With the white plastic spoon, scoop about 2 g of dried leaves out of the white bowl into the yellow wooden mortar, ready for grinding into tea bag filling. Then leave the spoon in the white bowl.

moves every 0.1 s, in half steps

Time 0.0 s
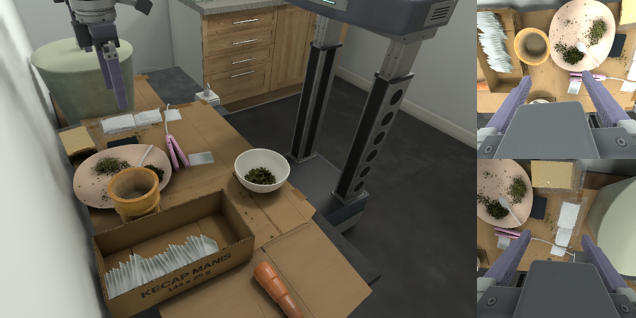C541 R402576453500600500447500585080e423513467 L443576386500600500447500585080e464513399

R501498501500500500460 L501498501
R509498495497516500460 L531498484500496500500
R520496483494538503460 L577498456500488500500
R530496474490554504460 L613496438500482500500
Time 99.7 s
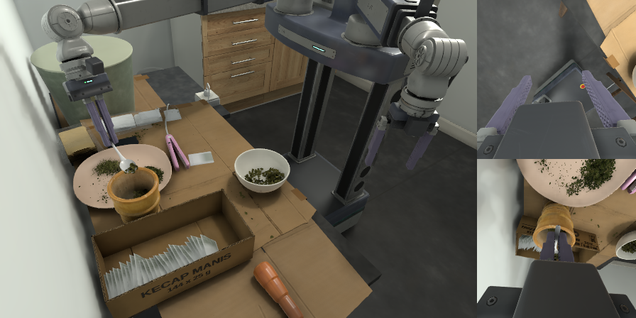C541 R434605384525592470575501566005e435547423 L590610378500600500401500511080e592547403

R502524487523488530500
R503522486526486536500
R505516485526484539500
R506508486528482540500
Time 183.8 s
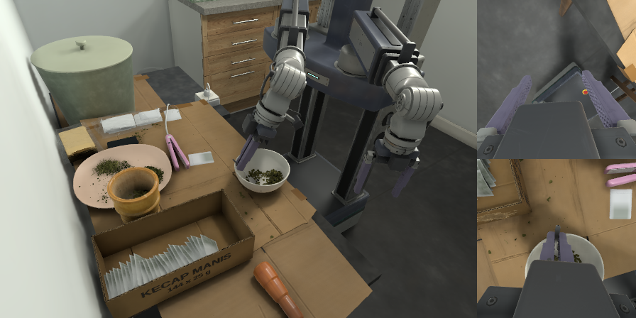C541 R506629394464593494483500599005e533570423 L590633378500600500401500511080e592570404

R499510501502500484500
R501508501502500484500
R503506503502500487500
R504504501502500490500
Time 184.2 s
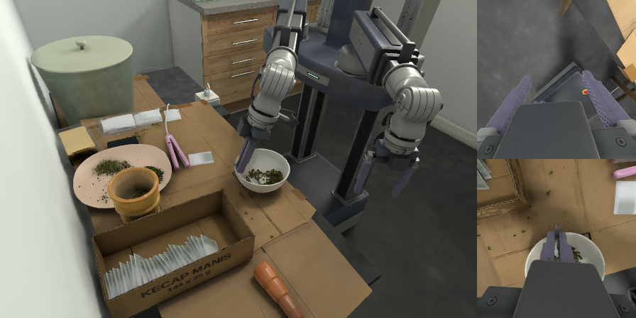C541 R506631394473596495483500599005e528570422 L590633378500600500401500511080e592570404

R506504503503500492500
R506502503502500493500
R506502503500500492500
R506502506500500492500
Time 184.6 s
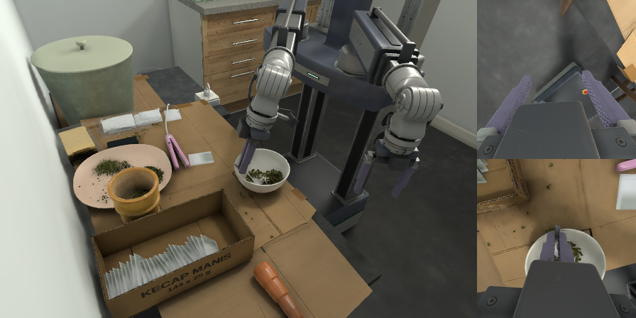C541 R507632394478598496483500599005e527570421 L590633378500600500401500511080e592570404

R506502506502500493500
R506502506502500493500
R506502503500500492500
R504502504502500490500
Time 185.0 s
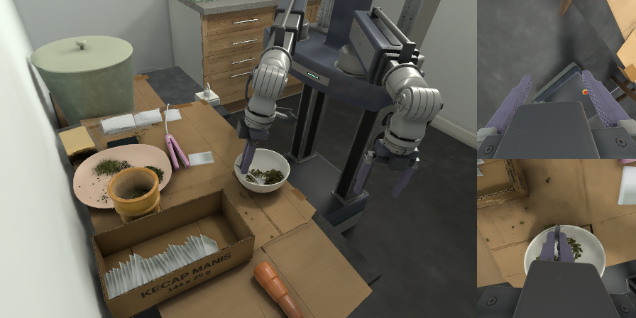C541 R509632395484599497483501599005e525570422 L590633378500600500401500511080e592570404

R504502504502500490500
R504502504502500490500
R504500504502500490500
R503500506503500489500
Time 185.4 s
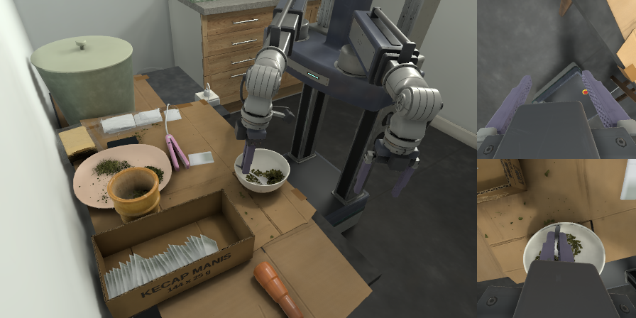C541 R510633396491600498483500599005e522570421 L590633378500600500401500511080e592570404

R503500506502500487500
R501500504502500490500
R504498504500500492500
R504498504500500492500
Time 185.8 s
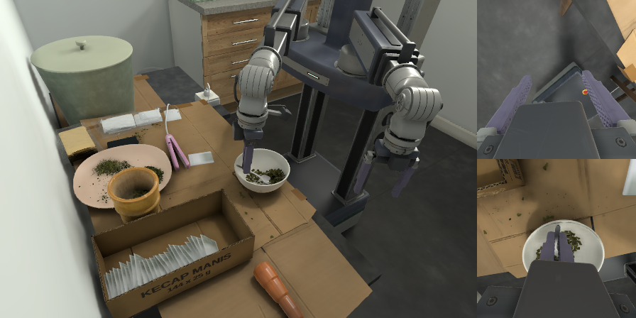C541 R510633396497600499483500599005e519570421 L590633378500600500401500511080e592570404

R506498506502500490500
R503498506502500490500
R503498506502500490500
R503498506502500490500
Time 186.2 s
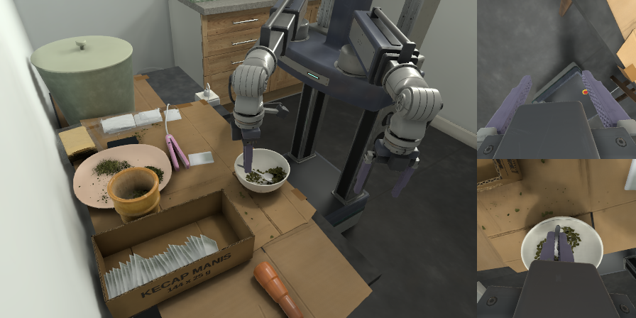C541 R511633397505600500483500599005e516570421 L590633378500600500401500511080e592570404

R504498504502500490500
R503496506502500493500
R503496506502500493500
R504496504500500492500
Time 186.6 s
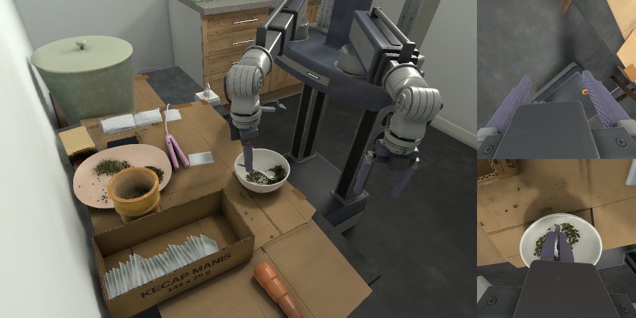C541 R512633398510599502483500599005e514570421 L590633378500600500401500511080e592570404

R503496503502500490500
R501496504502500490500
R500496506502500490500
R500496506502500490500
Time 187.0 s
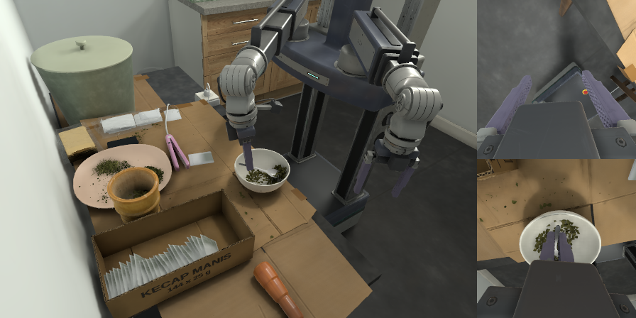C541 R513632399517599503483500599005e511570421 L590633378500600500401500511080e592570404

R500494503500500492500
R500494503500500492500
R501494504502500493500
R501494504503500492500
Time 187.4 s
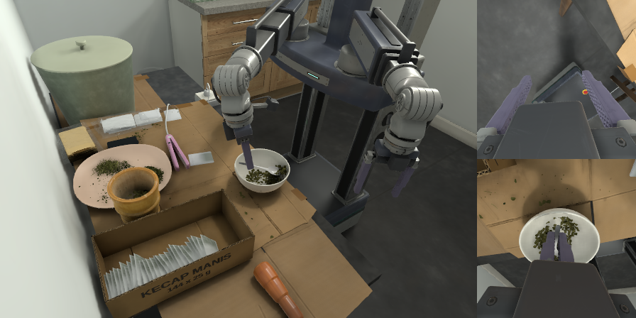C541 R513631399523597504483500599005e508570421 L590633378500600500401500511080e592570404

R499492501502500487500
R496488501502500482500
R493484501503500477500
R492480500505500476500
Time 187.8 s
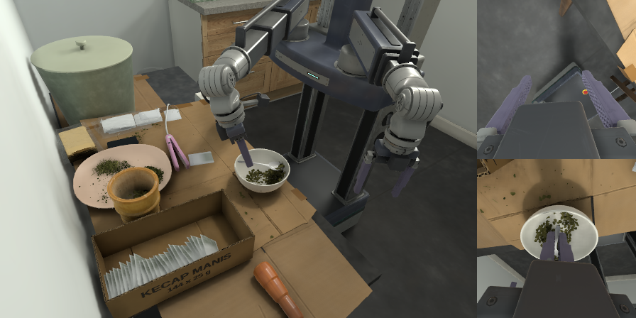C541 R513629399533594505483500599005e501570419 L590633378500600500401500511080e592570404

R489476500505500473500
R489476500503500475500
R492482500502500484500
hold
